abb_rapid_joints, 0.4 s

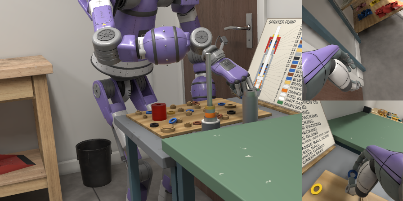R joints 76 30 -64 90 29 -60 74, 608 -52 841, 6 34 -94, 99 -16 0, 11, tips 18 28 107, 18 64 108, 7 43 68, -10 41 60. L joints 17 30 -59 47 -91 -26 151, 197 277 435, 0 0 -100, -100 1 0, 34, tips 15 -22 124, 21 -72 125, 4 -71 126, -12 -72 122. Torso joints 430. Base. Camera 1365 -990 1121, -78 59 -22, 62 78 -7
T_ROB_R: MoveAbsJ [76.2,29.5,-64.0,89.6,29.1,-60.2,74.0], vmax, fine, tool0;
T_ROB_R: g_MoveTo 11.3;
T_ROB_R: Set_thumb [17.6,27.5,107.2];
T_ROB_R: Set_index [17.5,64.1,108.3];
T_ROB_R: Set_middle [6.6,43.5,68.2];
T_ROB_R: Set_ring [-9.7,40.6,60.2];
T_ROB_L: MoveAbsJ [17.3,30.0,-59.5,47.3,-91.0,-25.9,151.4], vmax, fine, tool0;
T_ROB_L: g_MoveTo 34.2;
T_ROB_L: Set_thumb [15.2,-22.3,124.4];
T_ROB_L: Set_index [21.0,-71.8,125.3];
T_ROB_L: Set_middle [4.1,-71.4,125.6];
T_ROB_L: Set_ring [-12.4,-72.1,121.6];
Set_torso [429.9];
Set_base [0.0,0.0,0.0];

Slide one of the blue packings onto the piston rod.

T_ROB_R: MoveAbsJ [84.3,37.5,-60.3,95.4,43.9,-64.8,64.7], vmax, fine, tool0;
T_ROB_R: g_MoveTo 0.0;
T_ROB_R: Set_thumb [16.9,32.5,104.8];
T_ROB_R: Set_index [18.8,56.6,105.0];
T_ROB_R: Set_middle [6.6,43.5,63.9];
T_ROB_R: Set_ring [-9.8,41.6,57.2];
T_ROB_L: MoveAbsJ [17.4,30.0,-59.5,47.3,-91.0,-25.9,151.5], vmax, fine, tool0;
T_ROB_L: g_MoveTo 34.4;
T_ROB_L: Set_thumb [14.8,-22.5,124.9];
T_ROB_L: Set_index [20.9,-71.2,125.4];
T_ROB_L: Set_middle [4.1,-71.5,125.6];
T_ROB_L: Set_ring [-12.5,-72.5,121.7];
Set_base [-0.1,0.0,0.0];
